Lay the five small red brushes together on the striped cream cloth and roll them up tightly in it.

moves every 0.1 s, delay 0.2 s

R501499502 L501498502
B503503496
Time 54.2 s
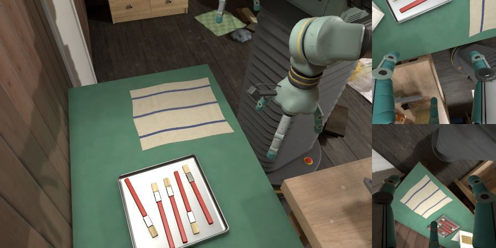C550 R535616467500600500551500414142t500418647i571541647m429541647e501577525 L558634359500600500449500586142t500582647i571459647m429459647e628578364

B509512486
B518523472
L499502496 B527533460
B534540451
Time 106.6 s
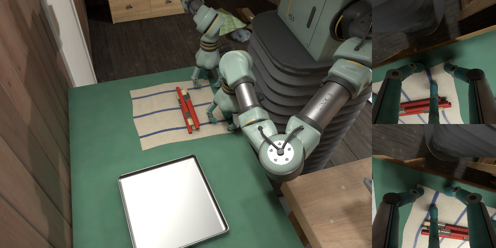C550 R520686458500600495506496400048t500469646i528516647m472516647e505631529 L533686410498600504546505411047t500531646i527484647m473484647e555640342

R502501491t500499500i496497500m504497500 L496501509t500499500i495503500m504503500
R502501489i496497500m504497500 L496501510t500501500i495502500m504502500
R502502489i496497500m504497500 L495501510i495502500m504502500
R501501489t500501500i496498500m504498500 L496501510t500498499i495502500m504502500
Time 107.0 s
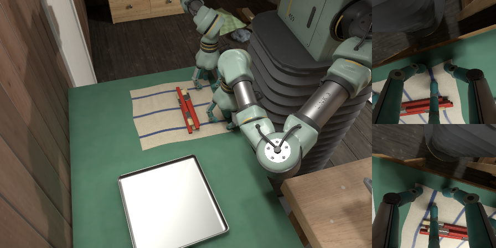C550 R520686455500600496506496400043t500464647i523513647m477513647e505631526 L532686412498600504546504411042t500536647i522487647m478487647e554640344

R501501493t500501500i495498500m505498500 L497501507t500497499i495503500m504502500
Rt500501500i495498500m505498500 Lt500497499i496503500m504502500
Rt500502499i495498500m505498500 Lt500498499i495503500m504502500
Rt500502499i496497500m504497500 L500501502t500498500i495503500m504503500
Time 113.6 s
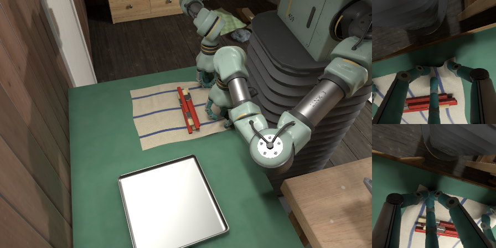C550 R520686453500600495506495400010t500478643i505493646m495493646e504631524 L530686415498600504549504413030t500539647i514493647m487493647e551641347

Li495503500m505503500
Li495503500m505503500
Li495503500m505503500
Li495503499m506503499
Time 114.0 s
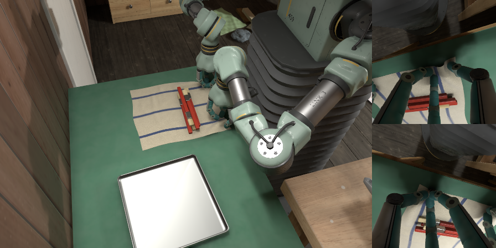C550 R520686453500600495506495400010t500478643i505493646m495493646e504631524 L530686415498600504549504413021t500539647i508496647m493497647e551641347

L501500502i494503499m506503499
L501499502i493503499
Lt500494498i491504495m509504495
L501499501t500484496i481509487m520509487
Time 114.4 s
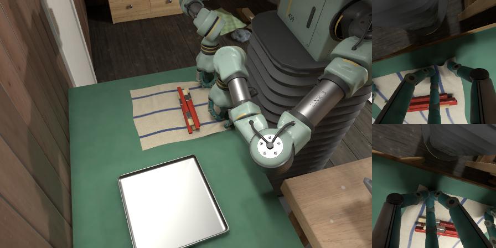C550 R520686453500600495506495400010t500478643i505493646m495493646e504631524 L530686415498600504549504413019t500539647i507498649m494499649e551640347

Lt500477492i472514477m529514477
Lt500480492i471513476m531513475
L501498501500500500500t500487495i469511477m530510477
Li469510478
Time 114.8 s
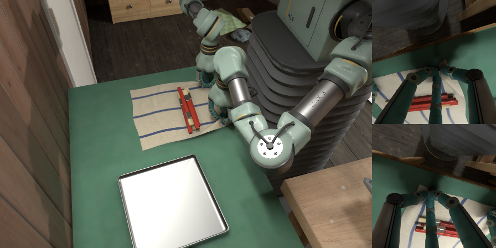C550 R520686453500600495506495400010t500478643i505493646m495493646e504631524 L530686415497600505549505413008t500521642i506505646m496506646e552641347

hold
Rm531492477 L501499500t500490496i469510477
R500498500 L500498500
R496493499 L497494499
R491488497 L492488497
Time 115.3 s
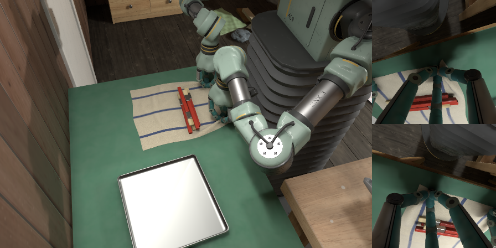C550 R520686453500600495506495400010t500478643i505493646m495493646e504631524 L530686415498600505549505413008t500521642i505505647m496506646e551641347

R484482496 L486481496
R480478494 L480477494
R476477493 L476477493
R474479493 L474480493
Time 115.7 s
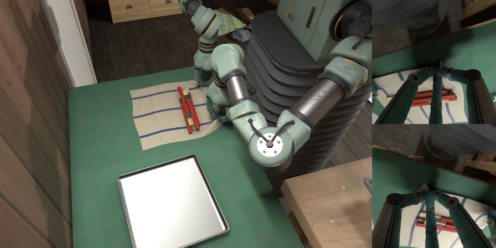C550 R515681452500600495506495400010t500478643i505493646m495493646e503627523 L525681414498600505549505413008t500521642i505505647m496506646e549637347

R472485492 L472486492
R470491492 L471492492
R470499492 L471499491
R471504493 L473504492
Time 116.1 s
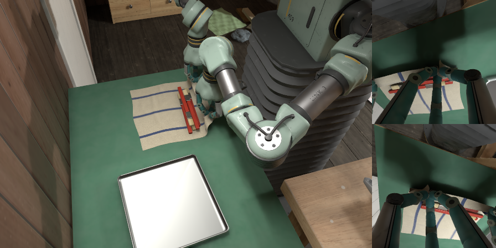C550 R507676449500600495506495400010t500478643i505493646m495493646e501622522 L517676412498600505549505413008t500521642i505505647m496506646e546632347

R475508493 L476508493
R478509494 L479510494
R483510495 L483510495
R486509497 L487509496
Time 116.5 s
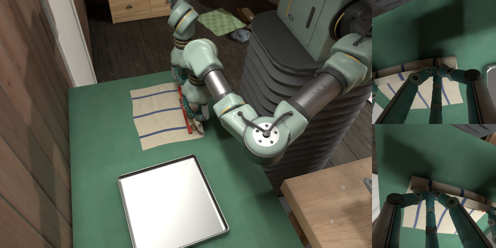C550 R496678446501600495506495400010t500478643i505493646m495493646e501622519 L506678409498600505549505413008t500521642i505505647m496506646e545631348

R492506498 L492506498e498499502
hold
R500500500
hold
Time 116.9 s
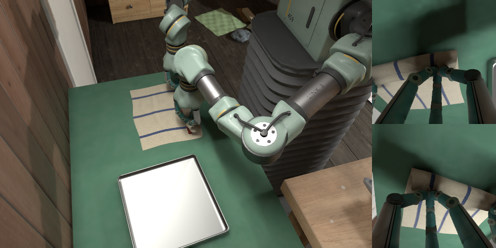C550 R492681445500600495506495400010t500478643i505493646m495493646e501623518 L502681408498600505549505413008t500521642i505505647m496506646e545631349

hold
hold
R499499500502500493500 L499499499502500493500
R498499500504500486500 L497499499504500486500
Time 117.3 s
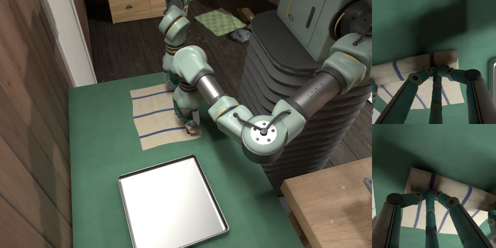C550 R492681445500600495506495400010t500478643i505493646m495493646e501623518 L502681408498600505549505413008t500521642i505505647m496506646e545631349

R496498499505500481500 L495498499505500481500
R496499498506500480500 L495499499506500480500
R495498498506500479500 L496498499506500479500
R496499499506500479500 L497499499506500479500
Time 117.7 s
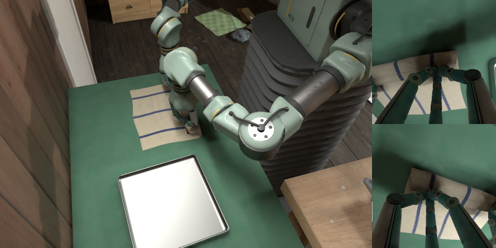C550 R491681445516599499505498400010t500478643i505493646m495493646e500621513 L501681407514599509549501413008t500521642i505505647m496506646e541629352

R497498499506500479500 L497498499506500479500
R497499499505500481500 L497499500506500481500
R498498499504500487500 L498498500504500487500
hold
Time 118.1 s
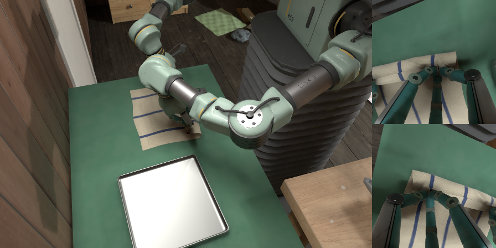C550 R490681445543590507506505400010t500478643i505493646m495493646e499619502 L500681407541590516548494413008t500521642i505505647m496506646e536625359

hold
R502498501500500500500
hold
hold
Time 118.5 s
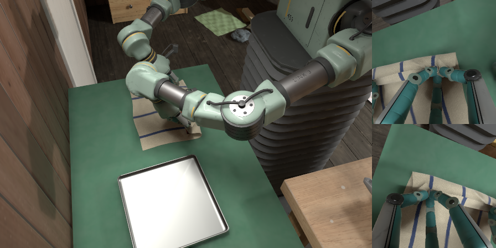C550 R490680445548587508506506400010t500478643i505493646m495493646e500618499 L500681407546587518548493413008t500521642i505505647m496506646e534625361

R500499501i471491478m529491478 L500499500i470510477m529510477
R499498501t500507498i480496485m520496485 L498498499t500493498i479505485m520504485
R497497501t500502501i500507496m500507496 L497497498t500499502i499494496m500493496
R495496501t500498503i515516500m485516500 L496496497t500503504i514485500m485484500
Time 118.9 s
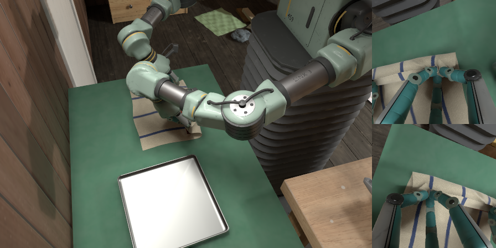C550 R490680445548587508506506400010t500478643i505493646m495493646e500618498 L500681407546587518548493413008t500521642i505505647m496506646e534624361

R493495500t500496504i517517501m482517501 L495495497t500505504i518486500m483483501
R493494500i514514502m486514502 L494494496i514488502
R494491500t500499501i507507501 L495491497t500501501i507494501m493494501
R495486500m498503501 L496486497
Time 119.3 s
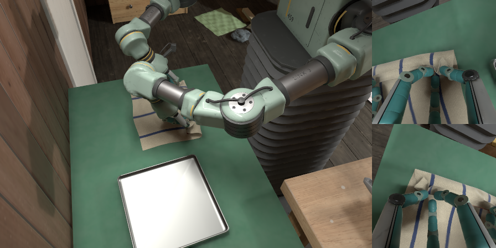C550 R487679445548587508506506400025t500476646i517508646m483507646e499616497 L498680406546587518548493413025t500524646i517492646m483492646e533623362

R496480500 L496480498
R495476501499499501500 L495476497500501501500
R490480500498497504500 L491480496500503504500
R484487500496494507500 L486486494500507508500
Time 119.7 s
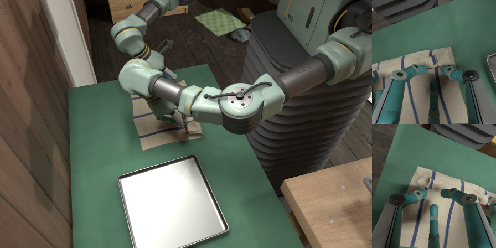C550 R485674444548587508507506400033t500476647i521512646m479512647e499612496 L495674404546587518548493413032t500524647i521488646m479488646e532618363

R478495498494491511500 L480495492499510512500
R474500498493488513500 L476500490499513516500
R472502498492487515500 L474503489499514517500
R471504498492486516500 L473503488499515518500
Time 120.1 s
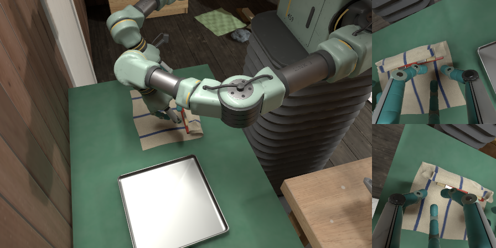C550 R478671444540592507514502401033t500476647i521512646m479512647e499609495 L490671402538591514541497409032t500524647i521488646m479488646e531614363

R470504498492486516500 L473503488499515518500
R470504498492487516500 L473503489499514518500
R471504497492487515500 L474503489499514517500
R473503498492488515500 L476503490499513516500
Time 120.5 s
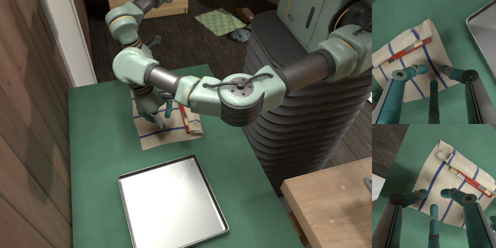C550 R466673443519598503532496405033t500476647i521512646m479512647e498608497 L478673397518598507522503403032t500524647i521488646m479488646e532614362

R479502498493490512500 L481502492499511514500
R485501500495493509500 L487501494499508510500
R492500500 L493500497
L498500498500502503500
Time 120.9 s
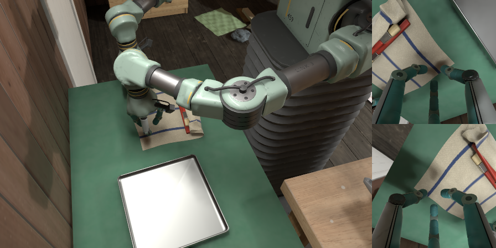C550 R457675442506600497543495410033t500476647i521512646m479512647e498610500 L470674394503600505509505401032t500524647i521488646m479488646e533615360

hold
L501499500
hold
L501498501
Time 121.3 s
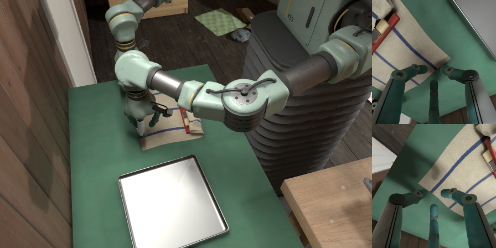C550 R455675442503600495546495411033t500476647i521512646m479512647e498610500 L469675394500600505506505400032t500524647i521488646m479488646e533615359

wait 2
L502498501
R503499501
hold
L502499500
hold
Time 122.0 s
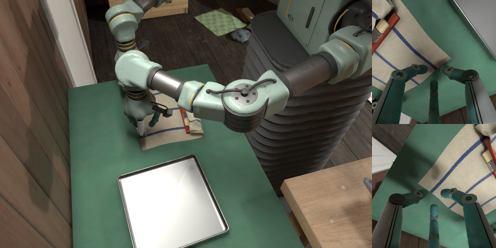C550 R456675442503600495546495411033t500476647i521512646m479512647e498610500 L469675394500600505506505400032t500524647i521488646m479488646e533615360

hold
R507498502498502500500t500492500i507504500m494504500 L507498502501498500500t500508499i507496500m493496500
R514497504496504499500 L514497503503495501500
R524496508494508499500 L525496505506491502500t500507500e517516478
R534495510491511498500 L534495507509489503500
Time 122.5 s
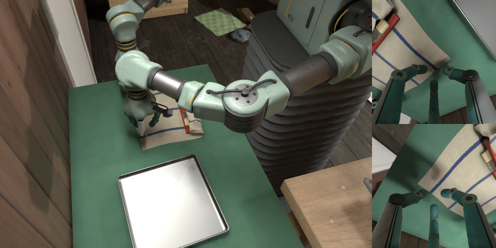C550 R457675442503600494544493410043t500470647i525514646m475515647e498611503 L471675394500600507508507401042t500529646i525486646m475486646e534616358

R541495512489514497500 L542495509511486503500
R545494513488515496500 L546494509512485503500
R547494514487516496500 L548494509513484503500
R547494514487516496500 L548495509513484503500
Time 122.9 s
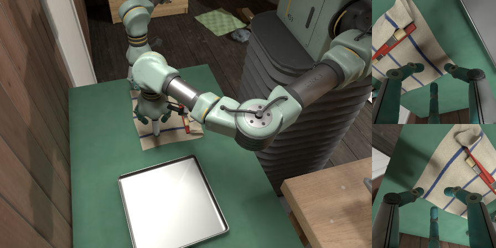C550 R470673445503598482530481406048t500468647i528516646m473516647e500616520 L483673397494598517522518404048t500532647i528484647m472484647e544624346

R548495514487515496500 L548496510513485504500
R548497514486513496500e523533543 L548497510514487504500
R549501515484509496500e528536545 L550500511515490505500
R548504516483506497500 L550504511516494506500
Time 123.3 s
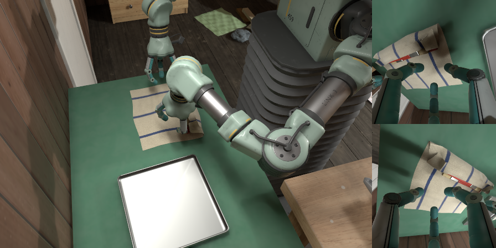C550 R484672449503595468513468406048t500468647i528516646m473516647e506625536 L497672400486595529536532413048t500532647i528484647m472484647e558634336

R542508515484503498500 L544508510514497506500
R533511511487501498500 L534511508512499505500
R521514506492500499500 L521514506508500504500
R511515502 L511516504
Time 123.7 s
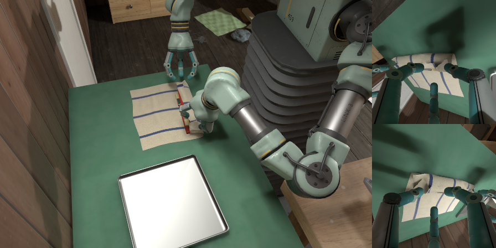C550 R500674453502587450505450414048t500468647i528516646m473516647e517637551 L513674404477587544540549423048t500532647i528484647m472484647e576644330

R504511500 L505512502
hold
hold
hold
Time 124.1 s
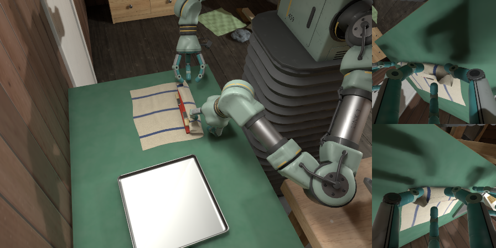C550 R503678454503584446505446416048t500468647i528516646m473516647e520640553 L517679405475584548539554426048t500532647i528484647m472484646e581648330

hold
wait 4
R500498495 L497497504
R498498490 L493496507
R497497486 L489495510
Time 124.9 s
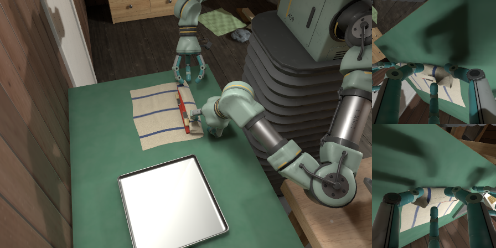C550 R503679454503584446505446416048t500468647i528516646m473516647e520640552 L517679405475584548538554425048t500532647i528484647m472484646e581648330

R495497486 L488495509
R493496488 L487495507
R489496491 L486495504
R488495493 L485495501
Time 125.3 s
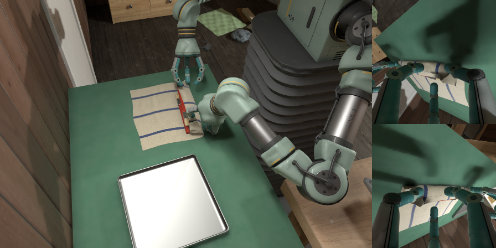C550 R502678449503584446505446416048t500468647i528516646m473516647e517641548 L513678408475584548539554425048t500532647i528484647m472484647e576648333

R487495494499500500500 L485494499
R486493494 L485493497
R486492494 L485492498
R487492492 L485493499
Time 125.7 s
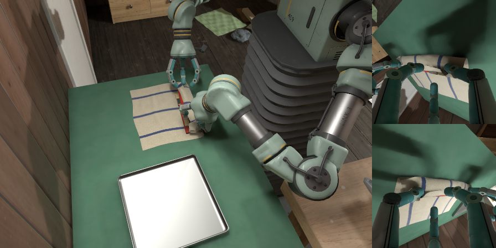C550 R497677447503584446505446416048t500468647i528516646m473516647e515640545 L508676408475584548538554425048t500532647i528484647m472484646e571647335

R488493491 L484494500
R489494491 L485495501
R490495491 L486496502
R494497494 L491497502
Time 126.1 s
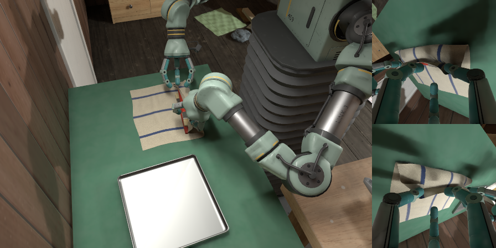C550 R492675444503584445505445416048t500468647i528516646m473516647e513638541 L502674408475584548539554425048t500532647i528484647m472484646e567646336

hold
hold
R501499500
hold
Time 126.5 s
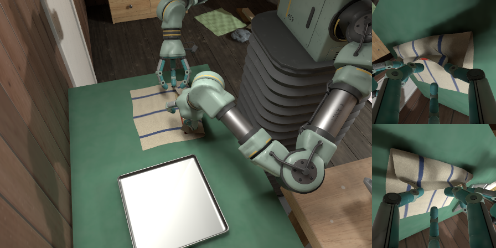C550 R490674442503584445505445416048t500468647i528516646m473516647e512638539 L499674408475584548539554425048t500532647i528484647m472484646e565645337

hold
hold
hold
R500499500 L500499500
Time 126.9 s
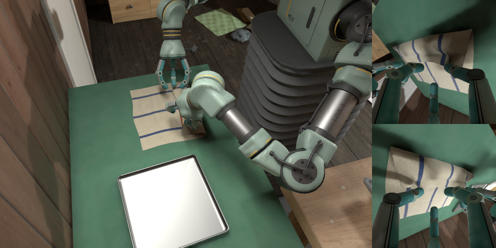C550 R490674442503584445505445416048t500468647i528516646m473516647e512638539 L499674408475584548538554425048t500532647i528484647m472484646e565645337

hold
hold
hold
R494495498 L494496499
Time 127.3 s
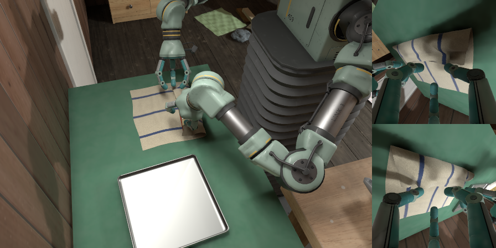C550 R490674442503584445505445416048t500468647i528516646m473516647e512638539 L498674408475584548539554425048t500532647i528484647m472484647e565645337

R486493496501499500500 L486493496
R476492495504497501500 L477493492496503499500
R470494496508494502500 L472495489492506497500
R468497497512490504500 L471497488488510496500
R467499499515488505500 L472499487485512496500
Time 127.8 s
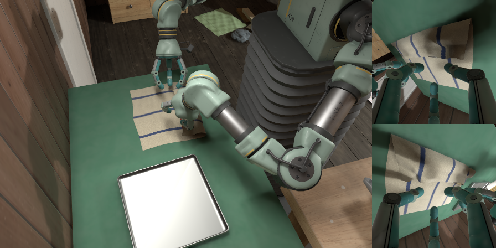C550 R484673441504585448507447415048t500468647i528516646m473516647e508634534 L493672407476585547537552424048t500532647i528484647m472484646e560641339

R468500500517487505500 L473501487483513496500
R469500500517487505500 L473501486483513496500
R469501500517487505500 L473501486483514495500
R469501500517486506500 L473501486483514495500
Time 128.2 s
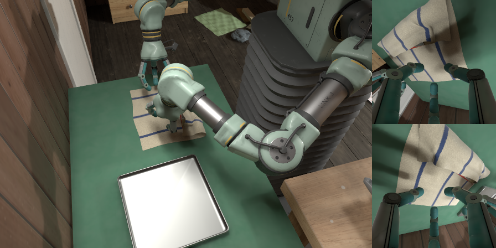C550 R471673441506594466524466409048t500468647i528516646m473516647e502623522 L482673401488594532526534410048t500532647i528484647m472484647e548630345

R470501500517487506500 L474502487483513496500
R472500500516488505500 L476502488484512496500
R477500501513490504500 L481501491487510497500
R484499501509493503500 L487499493490507498500
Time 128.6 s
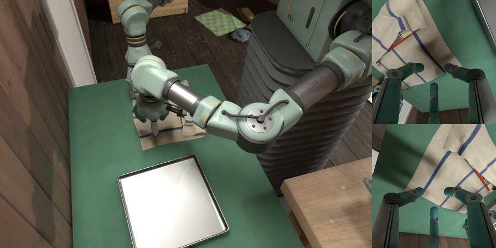C550 R461675441505599484538484409048t500468647i528516646m473516647e498613507 L474675396496599516514517402048t500532647i528484647m472484647e537619354

R492499501505496503500
L498498499
hold
hold
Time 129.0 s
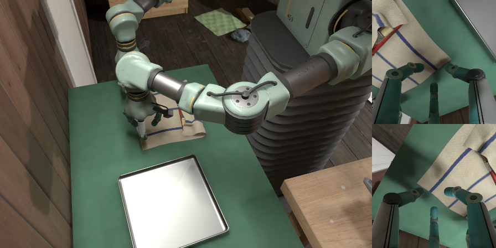C550 R455675441502600495546495411048t500468647i528516646m473516647e498610500 L469675394500600506506506400048t500532647i528484647m472484647e533616359

R501499500500500500500
hold
hold
hold
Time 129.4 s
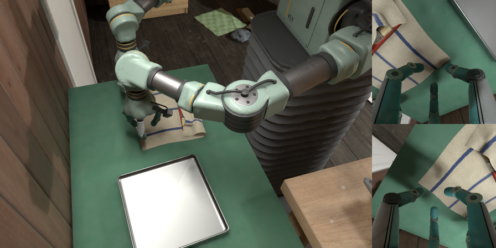C550 R455675441502600495546495411048t500468647i528516646m473516647e498610500 L469675394500600505506505400048t500532647i528484647m472484647e533616360

R502498501
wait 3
R501505501500501500500 L502504500
R502511501500502500500 L502511500500499500500
R502519501 L502519500500498500500
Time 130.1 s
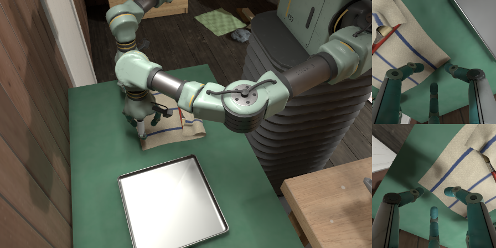C550 R455675441502600495546495411048t500468647i528516646m473516647e498611500 L469675394500600505506505400048t500532647i528484647m472484646e533616360

R502523500500503500500 L501522501
R501521500 L501521501499498500500
R502516500 L501516501
R502511501500501500500 L501512500
